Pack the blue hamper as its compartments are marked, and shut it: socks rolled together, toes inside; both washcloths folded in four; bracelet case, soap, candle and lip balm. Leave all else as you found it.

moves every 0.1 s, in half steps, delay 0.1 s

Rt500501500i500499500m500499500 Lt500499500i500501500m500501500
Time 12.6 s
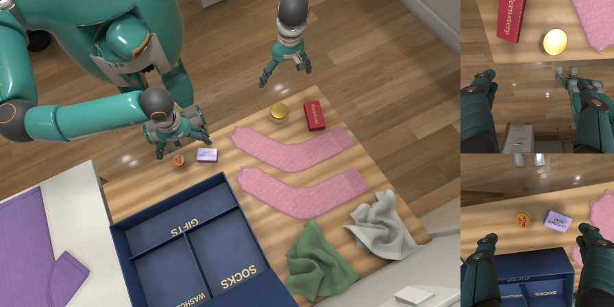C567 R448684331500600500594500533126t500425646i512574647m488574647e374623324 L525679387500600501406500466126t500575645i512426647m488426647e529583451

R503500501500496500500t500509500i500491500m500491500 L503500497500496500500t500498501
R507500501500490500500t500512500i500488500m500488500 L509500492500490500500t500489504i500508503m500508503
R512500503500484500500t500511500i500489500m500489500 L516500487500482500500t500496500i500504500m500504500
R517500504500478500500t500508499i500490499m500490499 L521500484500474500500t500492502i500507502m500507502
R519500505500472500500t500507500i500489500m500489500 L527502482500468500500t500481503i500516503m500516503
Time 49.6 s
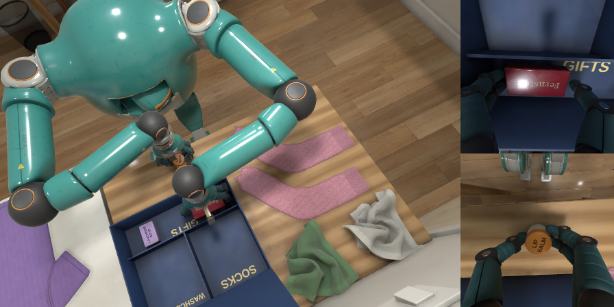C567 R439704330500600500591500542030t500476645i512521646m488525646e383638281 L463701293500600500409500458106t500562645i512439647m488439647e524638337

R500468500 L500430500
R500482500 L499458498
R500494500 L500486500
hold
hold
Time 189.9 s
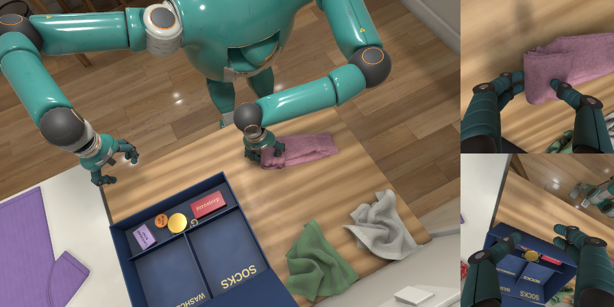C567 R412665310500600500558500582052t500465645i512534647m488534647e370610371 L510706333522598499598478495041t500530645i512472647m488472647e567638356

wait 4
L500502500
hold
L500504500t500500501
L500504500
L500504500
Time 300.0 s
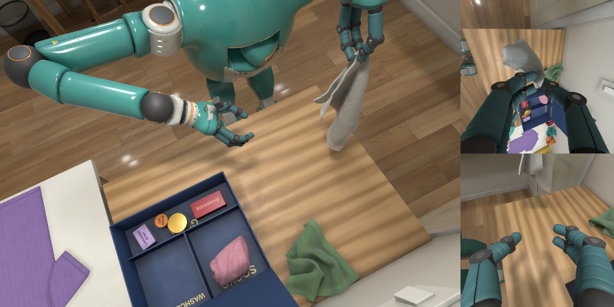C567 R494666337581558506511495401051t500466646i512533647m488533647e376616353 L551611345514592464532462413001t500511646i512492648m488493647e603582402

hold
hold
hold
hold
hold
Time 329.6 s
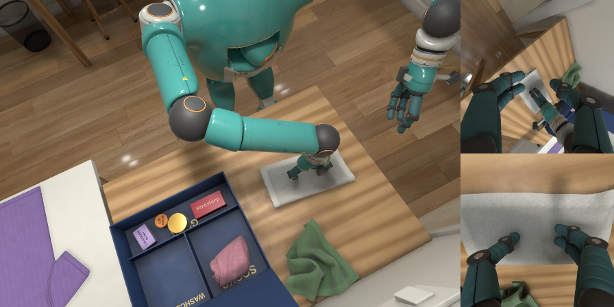C567 R539707316500600500595500532056t500463645i512536646m488536647e468624320 L590662334492588453485453413040t500529645i512472646m488472647e629613428

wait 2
Rt500505500i500495500m500495500
hold
R498504501t500505500m500495500
Rt500505500i500495500m500495500
Rt500505500i500495500m500495500
Rt500505500i500495500m500494500
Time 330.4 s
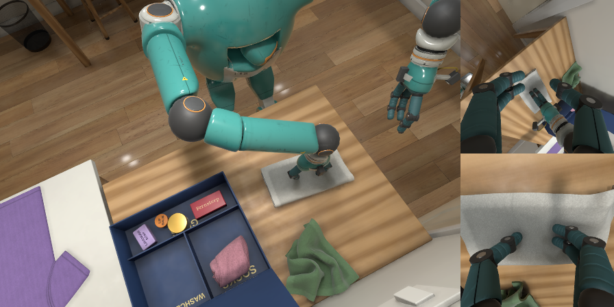C567 R539707316500600500595500532047t500467646i512532646m488531647e468624320 L590662334492588453485453413040t500529645i512472646m488472647e629613428

Rt500505500i500495500
Rt500505500i500495500m500494500
Rt500505500i500495500m500494500
Rt500506500i500495500m500494500
Rt500506500i500495500m500494500
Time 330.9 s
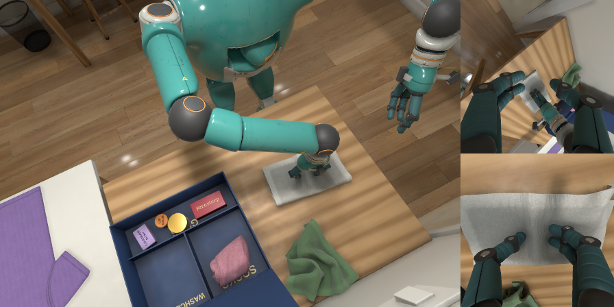C567 R539707316500600500595500532035t500473646i512526646m488525647e468624320 L590662334492588453485453413040t500529645i512472646m488472647e629613428

Rt500506500i500495500m500494500
Rt500506500i500495500m500494500
Rt500506500i500495500m500494500
R499502498t500506499i500495500m500494499
Rt500506499i500495500m500494499
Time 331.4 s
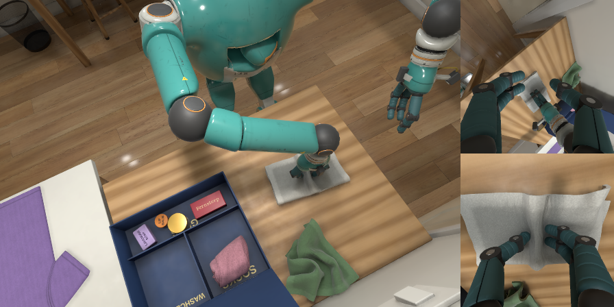C567 R539707316500600500595500532021t500481646i512520647m488519647e468624320 L590662334492588453485453413040t500529645i512472646m488472647e629613428

R500504500t500506500i500495500m500494500
Rt500505500i500495500m500495500
Rt500505500i500495500m500495500
Rt500506500i500495500m500494500
Rt500506499i500494499m500493499
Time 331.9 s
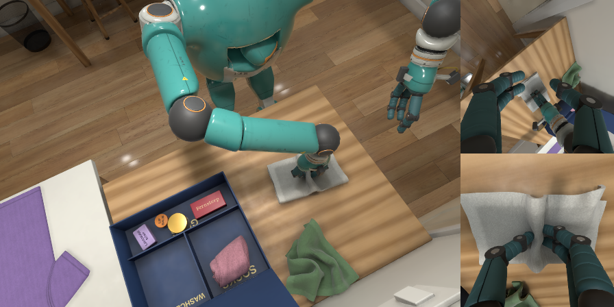C567 R539707316500600500595500532011t500487646i512515647m488514647e468624320 L590662334492588453485453413040t500529645i512472646m488472647e629613428

Rt500502499i500494499m500493499
Ri500493499m500495499
Rm500497499
R497504499i500493499
Ri500498499m500497499
Rt500507497i500495497m500493497
Rt500512495i500491496m500489496
Rt500515493i500488495m500487495
hold
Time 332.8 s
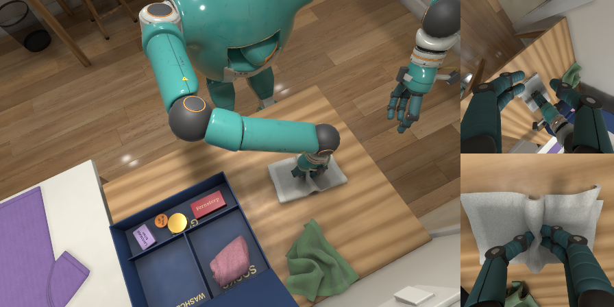C567 R539707316500600500595500532006t500487646i512511647m488510647e468624320 L590662334492588453485453413040t500529645i512472646m488472647e629613428

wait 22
R499494498
R500480500
R500462500
R500448500
R500444500
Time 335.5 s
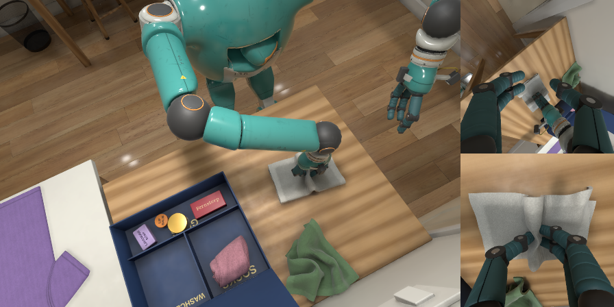C567 R539702316500600500595500532005t500488645i512509646m488509647e468622320 L590662334492588453485453413040t500529645i512472646m488472647e629613428

R500446500501502502500
R497446499502506499500e491468504
R495444498502510495500e482464503
R491446499501510493500
R488448498502510495500
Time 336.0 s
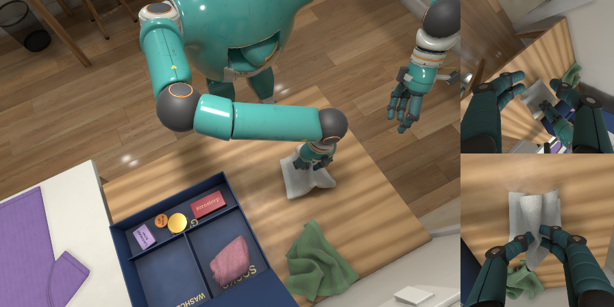C567 R538687316502600501596498528004t500488645i512509646m488509647e464614321 L590662334492588453485453413040t500529645i512472646m488472647e629613428

R486450497502512495500
R483448496501512493500
R479450496501514493500
R475452493501518493500e459470505
R471454493501520493500
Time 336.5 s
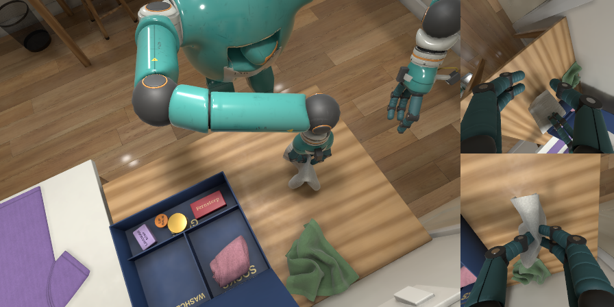C567 R534673315508600501598492517004t500488645i512509646m488509647e455607321 L590662334492588453485453413040t500529645i512472646m488472647e629612428

R466458491501520493500
R463462490501520493500
R460466487501520493500
R458468488499520494500
R458472488499518494500
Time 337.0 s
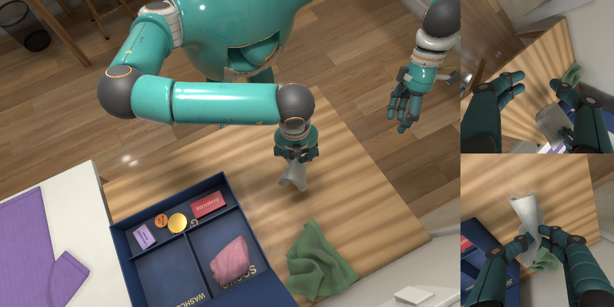C567 R524661313516599500599484498004t500488645i512509646m488509647e441601322 L590662334492588453485453413040t500529645i512472646m488472647e629613428

R463480490500514496500
R473488492501510497500
R487494495
R497498497500502500500
hold
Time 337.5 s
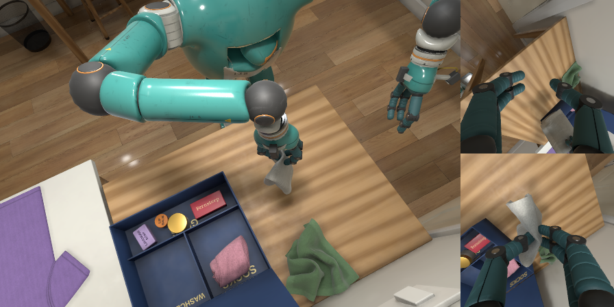C567 R516656310520598497597480486004t500488645i512509646m488509647e431600324 L590662334492588453485453413040t500529645i512472646m488472647e629613428

R500500500
L500500500
hold
hold
hold
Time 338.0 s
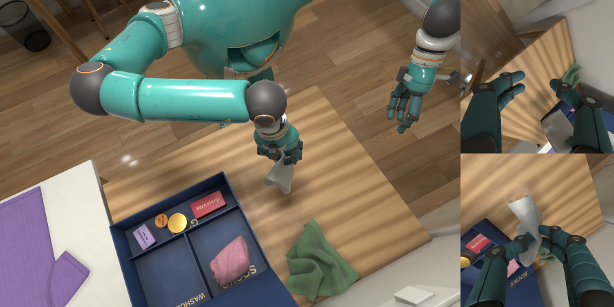C567 R516656310520598497597480486004t500488645i512509646m488509647e431600324 L590662334492588453485453413040t500529645i512472646m488472647e629613428

hold
hold
hold
hold
R487498495499504498500 L490502491500506500500t500495500i500505500m500505500
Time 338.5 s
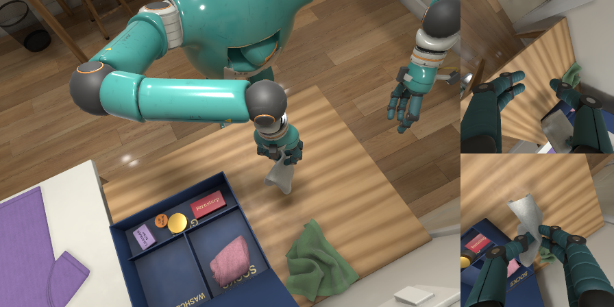C567 R516656310520598497597480486004t500488645i512509646m488509647e431600324 L590662334492588453485453413040t500529645i512472646m488472647e629613428

R474498490498508494500e466496508 L478506479499512498500
R459498481497514493500e451496512 L464510468498516496500t500495500m500505500
R450496476499518492500 L456514463498520494500t500495500i500505500m500505500
R445496474499518492500 L455514461498524494500t500499500i500500501m500501500
R444498472497520493500 L457512462497524493500t500496499i500503499m500503499
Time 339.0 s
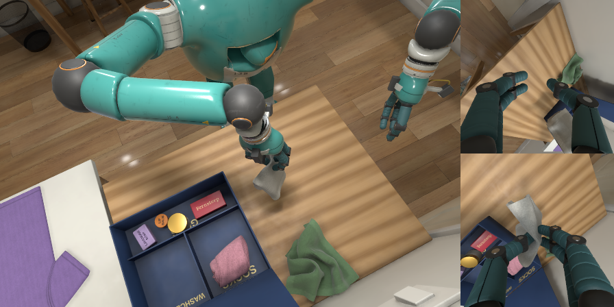C567 R508656306524597493594475477003t500488645i512509646m488509647e421600326 L583664328488588454473452416029t500523645i512477646m488477647e628614419

R446498471497520493500 L460512467497524493500t500498500i500503500m500502500
R448498470497520493500 L464512472497522493500t500496499i500503499m500503499
R448498470497518493500 L468512477495520489500t500494498i500505499m500505499
R448498470497518493500e454506524 L472512480496518485500t500499500i500501500m500501500e485496465
R449498468497520493500e456504525 L473512483495516483500t500496499i500503499m500503499e484492468
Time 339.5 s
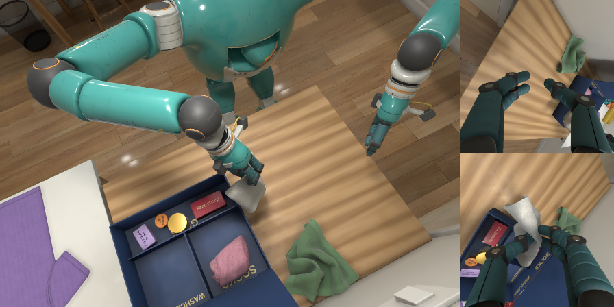C567 R493655298529595486587468462003t500489645i512508646m488509647e406603331 L572668319485588454452453426020t500519644i512481646m488481646e625616406

R449498468497520493500 L474510485492516482500t500503502i500499501m500498501
R449500468497520493500 L477508486492516482500
R449502468497520493500 L479510487495516483500t500503501i500498501m500498501
R451500467495518493500 L479510487495516483500
R450500465493514494500 L480510489493516483500
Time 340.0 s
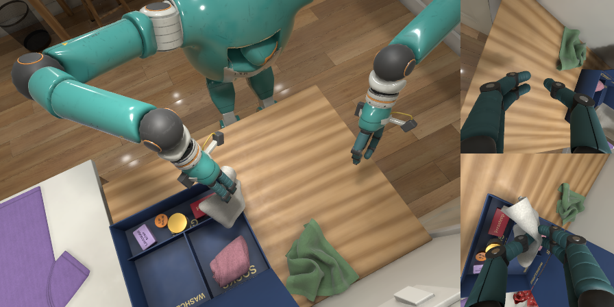C567 R479655289533592477575460448003t500489645i512508646m488509647e394606338 L566671315493587451433459438021t500519646i512481647m488481646e621615398

R452502464493514494500 L481510491493516483500
R454502463494514496500 L483508490494514481500
R453502462494514496500 L483508490494516481500
R453502462493514494500 L483510490493516483500
R455502461493514494500 L481512491493516483500
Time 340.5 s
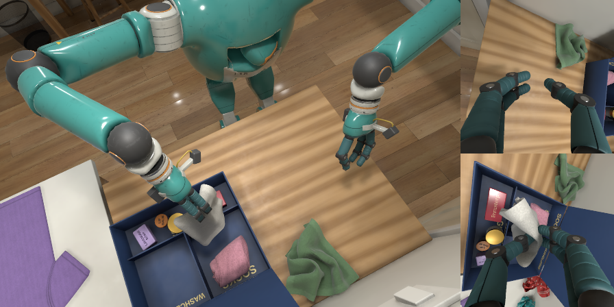C567 R466656279533588468566453441003t500489645i512508646m488510647e387609343 L561673312500584446419469451022t500520645i512481647m488481646e617615392

R457502460496514495500 L481510491495516483500
R458504457496514495500 L483510490495516483500
R458506457494514496500 L483512490493516483500
R458506457493514494500 L480514489492516482500
R459504456493514494500e494498507 L479514487494516481500
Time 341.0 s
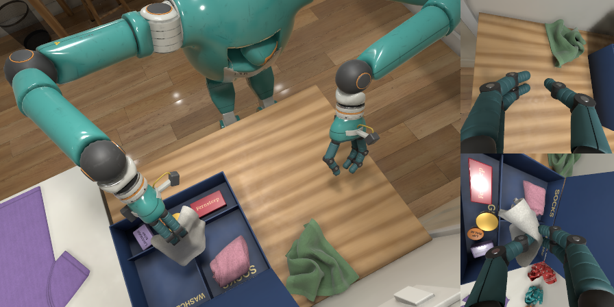C567 R453656267533585459555447436003t500489645i512508646m488510647e383611346 L556676309504581441408480466022t500520645i512481647m488481646e613616386

R461506456493514494500 L479516487495516483500
R465508454493516494500 L478518485493516483500
R466512451491518495500 L478520484493516483500
R470512452491516493500 L475520482493512483500
R476522454488514492500 L471526478490502487500e462512462
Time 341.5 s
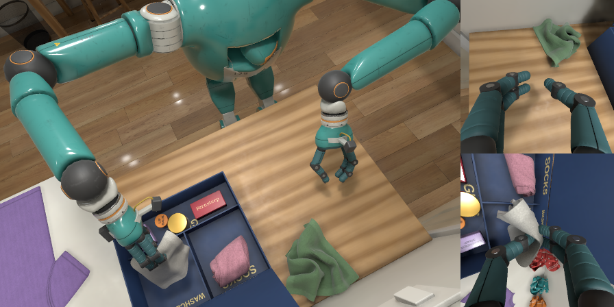C567 R443658254531580449543440432003t500489645i512508646m488510647e383612346 L550681305508576435402495482022t500520645i512481647m488481646e608618379

R478532455483512492500 L466534471488490492500
R484540459483508492500t500512495 L464538468488484497500
R491544465485508491500e505506491 L464542468486484497500
R497554473489506494500e508506488 L466548467488486497500
R503552481491504495500 L468546466488486497500
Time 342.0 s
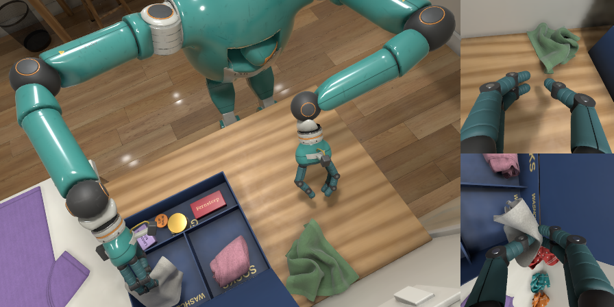C567 R438668242531570436531429437003t500490645i512508646m488510647e384615344 L541690297519567429403500475022t500520645i512481647m488481646e594626367

R503546488 L476538474490488498500
R502534495 L481526482493492499500
R502516499 L492512491
R500504500
hold
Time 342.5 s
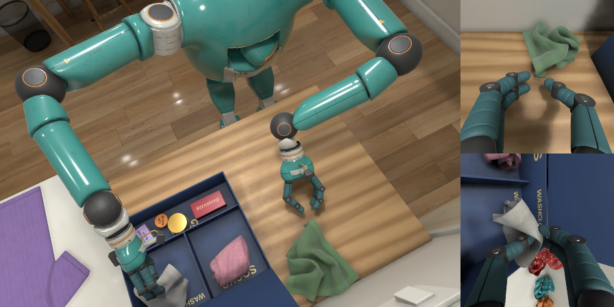C567 R438678239531567433529426439003t500490645i512509646m488510648e385618341 L535699290527561426406500466022t500520645i512481647m488481646e583635361

hold
hold
R500500500
hold
hold
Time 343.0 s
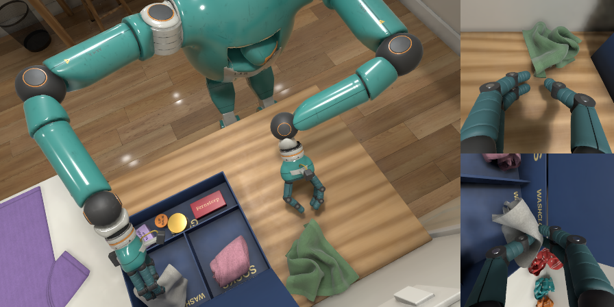C567 R438678239531567433529426439003t500490645i512509646m488510648e385618341 L535699290527561426406500466022t500520645i512481647m488481646e583635361

hold
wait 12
R504500494
R507498486
R510498478
R512500473
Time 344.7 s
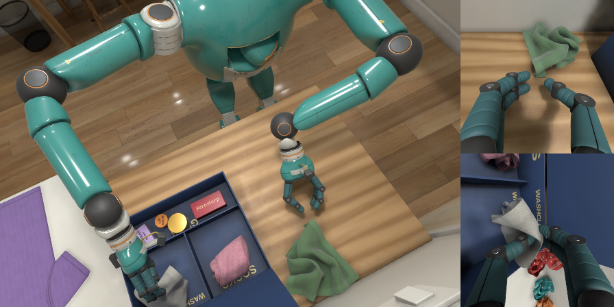C567 R439678238531567433529426439003t500490645i512509646m488510648e387618340 L535699290527561426406500466022t500520645i512481647m488481646e583635361

R513506470
R511512476
R505518491
R496522506
R489520520
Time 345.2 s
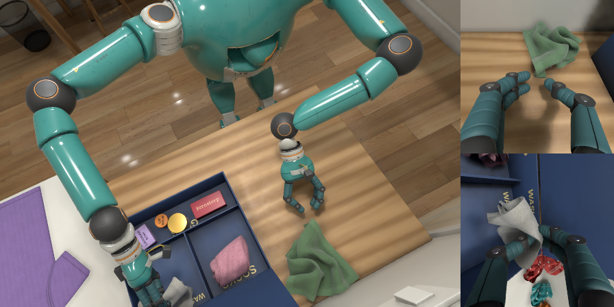C567 R442680232531567433529426439003t500490645i512509646m488510648e391620335 L535699290527561426406500466022t500520645i512481647m488481646e583635361

R488514527
R486510528503500501500
R486508528505500502500
R486506528
R487508530503500501500
